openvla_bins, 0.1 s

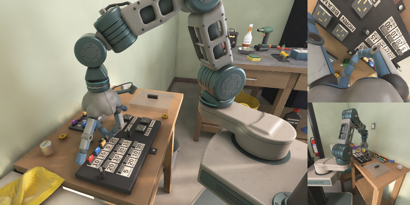R -148 99 513, 0 87 50, -29 48 -83, 160, tips 0 -126 136, 9 0 153, 0 126 136, -9 0 154. Base. Camera 387, -2 -87 -50

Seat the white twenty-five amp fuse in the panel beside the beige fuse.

128 131 130 128 128 128 255 128 128 128 128 128 128 128 128 128 128 128 128 128 128 128
